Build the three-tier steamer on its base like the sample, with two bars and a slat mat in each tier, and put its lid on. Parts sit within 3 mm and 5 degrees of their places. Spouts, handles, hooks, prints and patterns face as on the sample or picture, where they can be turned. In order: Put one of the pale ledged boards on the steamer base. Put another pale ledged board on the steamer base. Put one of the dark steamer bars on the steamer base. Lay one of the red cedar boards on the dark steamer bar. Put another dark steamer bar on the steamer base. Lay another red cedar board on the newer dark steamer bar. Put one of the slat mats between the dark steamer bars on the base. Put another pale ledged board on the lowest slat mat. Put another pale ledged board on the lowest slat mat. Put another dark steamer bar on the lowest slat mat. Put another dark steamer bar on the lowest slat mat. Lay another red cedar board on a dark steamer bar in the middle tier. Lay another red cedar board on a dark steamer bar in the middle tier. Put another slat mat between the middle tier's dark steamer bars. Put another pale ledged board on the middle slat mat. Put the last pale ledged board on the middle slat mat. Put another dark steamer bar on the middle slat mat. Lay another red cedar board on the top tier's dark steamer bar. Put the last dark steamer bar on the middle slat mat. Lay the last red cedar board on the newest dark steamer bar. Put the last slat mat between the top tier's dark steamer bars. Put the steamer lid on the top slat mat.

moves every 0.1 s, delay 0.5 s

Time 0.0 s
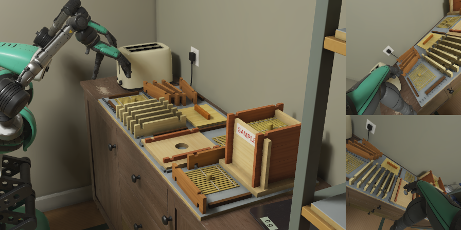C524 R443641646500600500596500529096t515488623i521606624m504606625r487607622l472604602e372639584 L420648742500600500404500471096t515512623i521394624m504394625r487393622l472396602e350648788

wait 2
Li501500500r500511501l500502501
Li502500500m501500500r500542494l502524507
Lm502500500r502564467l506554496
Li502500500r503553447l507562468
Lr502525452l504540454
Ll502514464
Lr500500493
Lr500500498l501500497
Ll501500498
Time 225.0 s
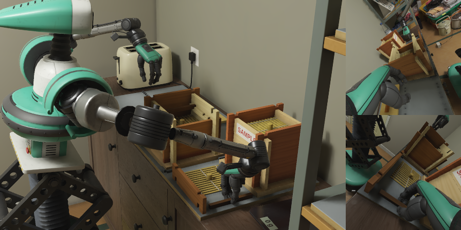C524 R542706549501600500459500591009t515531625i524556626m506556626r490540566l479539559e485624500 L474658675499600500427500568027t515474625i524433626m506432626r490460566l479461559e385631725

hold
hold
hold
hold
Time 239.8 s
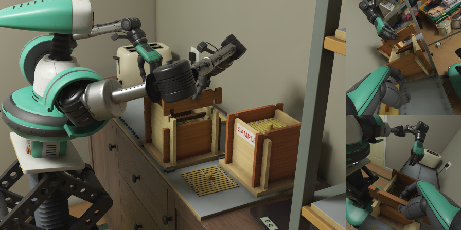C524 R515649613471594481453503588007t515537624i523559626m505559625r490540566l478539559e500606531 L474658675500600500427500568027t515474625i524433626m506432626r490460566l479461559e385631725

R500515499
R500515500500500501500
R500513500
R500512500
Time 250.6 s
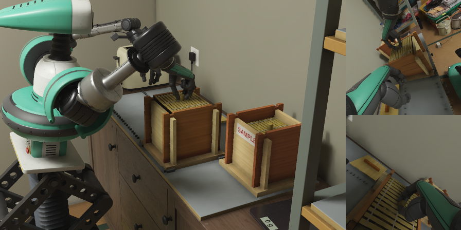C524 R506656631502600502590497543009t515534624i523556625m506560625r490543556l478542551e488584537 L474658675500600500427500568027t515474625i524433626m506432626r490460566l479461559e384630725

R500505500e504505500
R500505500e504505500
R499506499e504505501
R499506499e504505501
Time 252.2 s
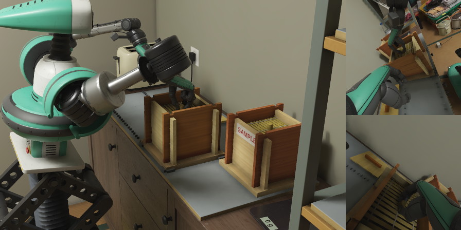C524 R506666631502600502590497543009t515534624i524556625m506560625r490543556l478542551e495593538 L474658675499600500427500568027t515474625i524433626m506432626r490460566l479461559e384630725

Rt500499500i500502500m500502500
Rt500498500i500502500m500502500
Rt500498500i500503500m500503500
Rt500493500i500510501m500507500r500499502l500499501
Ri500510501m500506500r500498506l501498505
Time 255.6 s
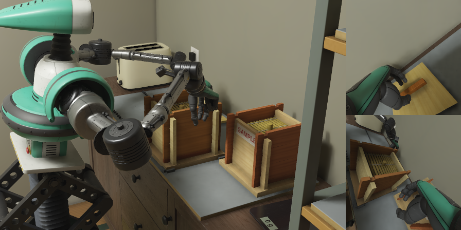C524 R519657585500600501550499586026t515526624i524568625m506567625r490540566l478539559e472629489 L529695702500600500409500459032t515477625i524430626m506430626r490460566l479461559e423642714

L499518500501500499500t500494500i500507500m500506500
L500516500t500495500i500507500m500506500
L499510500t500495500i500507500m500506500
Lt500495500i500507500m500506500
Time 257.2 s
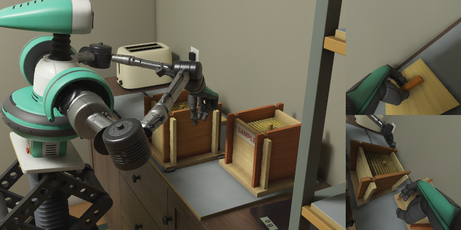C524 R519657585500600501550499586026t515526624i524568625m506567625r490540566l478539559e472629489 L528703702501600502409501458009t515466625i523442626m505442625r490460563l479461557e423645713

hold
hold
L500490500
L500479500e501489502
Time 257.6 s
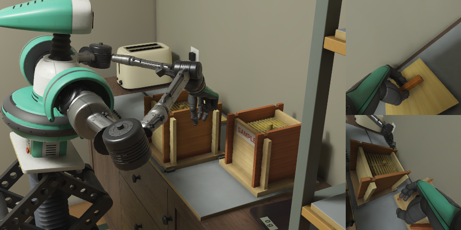C524 R519657585500600501550499586026t515526624i524568625m506567625r490540566l478539559e472629489 L528703702501600502409502458009t515466624i523442626m505441626r490460563l479461556e423645713

L500464500e501483503
L499454500e500481503
L499447499500501501500e501480502
L499446497500503501500e501480501
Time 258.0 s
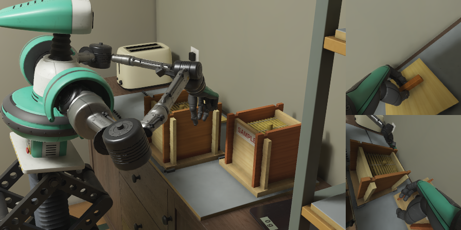C524 R519657585500600501550499586026t515526624i524568625m506567625r490540566l478539559e472629489 L528703702501600502409501458009t515466624i523442626m505442625r490460563l479461556e423645713

L499450495500509500500e500482501
L498455494500515500500e497484502
L497459492500518500500
L496460490500519500500
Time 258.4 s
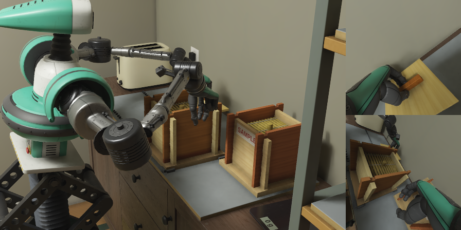C524 R519657585500600501550499586026t515526624i524568625m506567625r490540566l478539559e472629489 L528687702501600502409502458009t515465624i523441626m505441625r490460563l479461556e423639715

L495460486499519500500
L494462482499519500500
L493466477500519500500
L491470473500519501500
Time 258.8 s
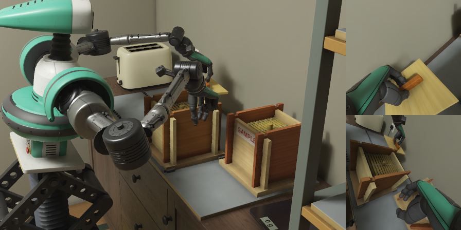C524 R519657585500600501550499586026t515526624i524568625m506567625r490540566l478539559e472629489 L528667700501600502404501473009t515465624i523441626m505441625r490460563l479461556e422632715

L490475469500519501500
L489480466500519500500e504492497
L488488463500519500500e504495497
L488493461499519500500e504499497
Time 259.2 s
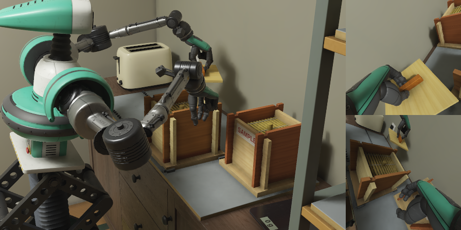C524 R519657585500600501550499586026t515526624i524568625m506567625r490540566l478539559e472629489 L526651694501600501400501500009t515465624i523441626m505441625r490460563l479461556e422627715

L488497460499519501500
L487501461500519501500
L487503461500519500500
L488504461500518500500
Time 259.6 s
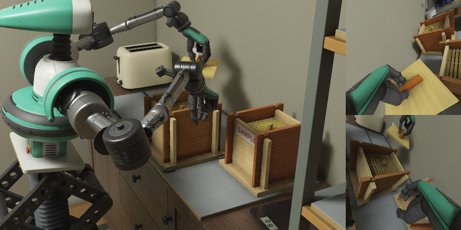C524 R519657585500600501550499586026t515526624i524568625m506567625r490540566l478539559e472629489 L522642680501600502404501527009t515465624i523441626m505441625r490460563l479461556e424624714

L488504460499518501500
L487504460499519501500
L487505461500519500500
L488505462500519500500e512502490
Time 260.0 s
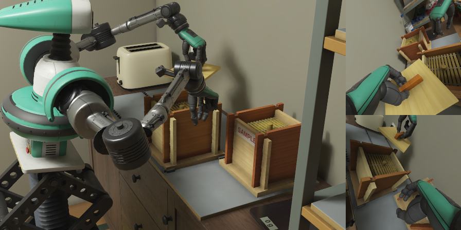C524 R519657585500600501550499586026t515526624i524568625m506567625r490540566l478539559e472629489 L516641664501600501415500553009t515465624i523441626m505441625r490460563l479461556e427624712

L488506463500518500500
L489508466500516500500
L492510477500512501500
L496510488500508501500
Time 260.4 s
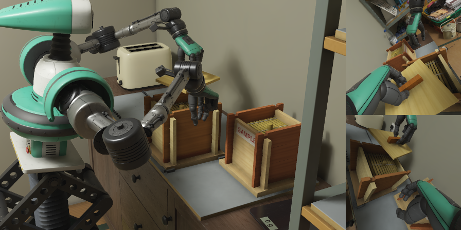C524 R519657585500600501550499586026t515526624i524568625m506567625r490540566l478539559e472629489 L511643647500600501433500574009t515465624i523441626m505441625r490460563l479461556e431627709

L499506496499504500500
hold
hold
L499499500
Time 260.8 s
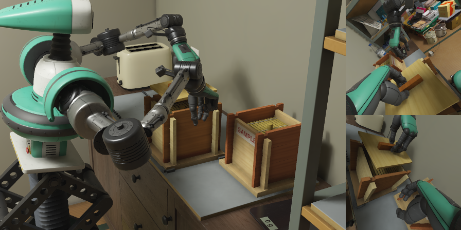C524 R519657585500600501550499586026t515526624i524568625m506567625r490540566l478539559e472629489 L507647632501600501453500588009t515465624i523441626m505441625r490460563l479461556e437628704

hold
L499501500499501500500
L499503500498501499500
L499505500497502499500
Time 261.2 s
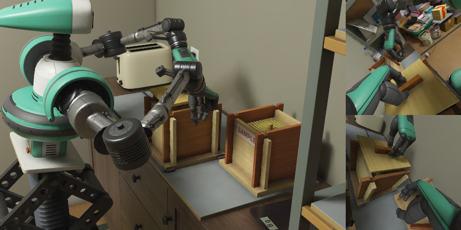C524 R519657585500600501550499586026t515526624i524568625m506567625r490540566l478539559e472629489 L506649631500600500457500590009t515465624i523441626m505441625r490460563l479461556e438630703

L500505500497502499500
L500505500
L500505500
L499505500
L499505500
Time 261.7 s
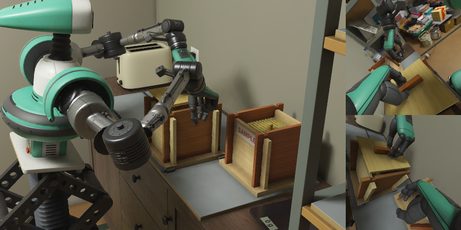C524 R519657585500600501550499586026t515526624i524568625m506567625r490540566l478539559e472629489 L506650630501600498458502591009t515465624i523441626m505441625r490460563l479461556e438631704

L499505500
L500506500
L500506500
L500505500
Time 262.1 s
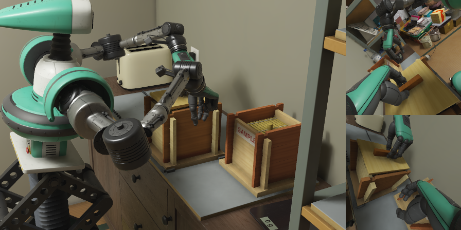C524 R519657585500600501550499586026t515526624i524568625m506567625r490540566l478539559e472629489 L506653630502600496460504591009t515465624i523441626m505441625r490460563l479461556e437634704

L500504500
L500505500
L499504500
hold
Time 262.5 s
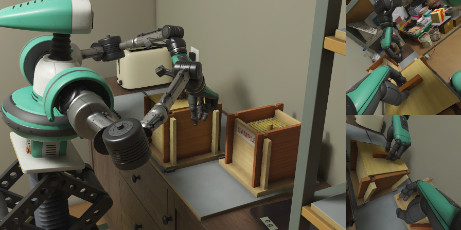C524 R519657585500600501550499586026t515526624i524568625m506567625r490540566l478539559e472629489 L506655630501600496460504591009t515465624i523441626m505441625r490460563l479461556e437635705

hold
L500499500t502485495
Lt501493498i499504499m500503499
Lt500501500i500499500m500499500
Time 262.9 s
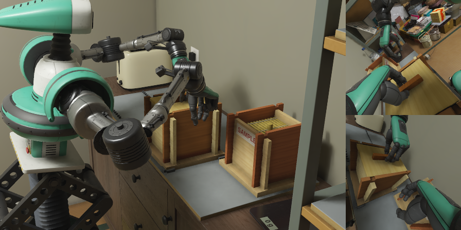C524 R519657585500600501550499586026t515526624i524568625m506567625r490540566l478539559e472629489 L506658630502600496460504591009t515465624i523441626m505441625r490460563l479461556e436636705

hold
Lt500501500i500498500m500498500
Lt500502500i500498500m500498500
L500499500t500503500i500497500m500497500
L500498500t500501500m500499500r500500501l500500501
L499492501t500506500i500494499m500495500r500500502l500500502
L497483502t500510500i501490499m501490500
L487476512t500516500i501485499m501485500r500500502l500500502e491489509
L476474525t500518500i501483500m501482500e479490519
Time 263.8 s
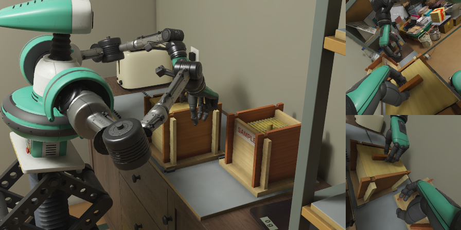C524 R519657585500600501550499586026t515526624i524568625m506567625r490540566l478539559e472629489 L506658630502600496460504591014t515468624i523439626m505439626r490460563l479461556e436637705

L466479535t500519500i500483500m500482500r500500501e467495526
L462485539t500512500i500488500m500487500e462499526
L461490540e458502525
L460493540e456503522
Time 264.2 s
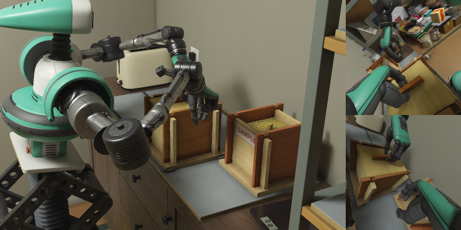C524 R519657585500600501550499586026t515526624i524568625m506567625r490540566l478539559e472629489 L505654631502600496460504591025t515473625i523433626m506434626r490460564l479461558e436635705

L461496539500501501500e455504519
L463498538e453502516
L472505528
L483509517
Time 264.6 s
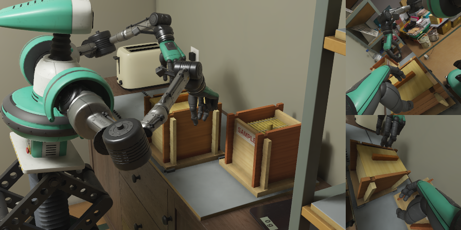C524 R519657585500600501550499586026t515526624i524568625m506567625r490540566l478539559e472629489 L493646643502600496460505591067t515494625i523413626m506413626r490460566l479461559e424633714

L493508507
hold
L500501500
hold
